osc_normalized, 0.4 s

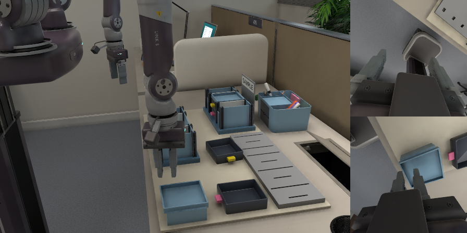R 352 -309 110, 0 0 -100, 98 -21 0, 22. L 241 339 177, -1 -1 -100, 34 -94 0, 94. Base. Camera 289 -984 534, 12 91 -39, 99 -16 -5

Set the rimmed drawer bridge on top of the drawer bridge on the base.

[-0.112, -0.165, -0.145, 0.009, 0.007, 0.287, 0.54, -0.002, -0.001, 0.001, 0.000, 0.000, 0.000, -1.00, 0.000, 0.000, 0.000]
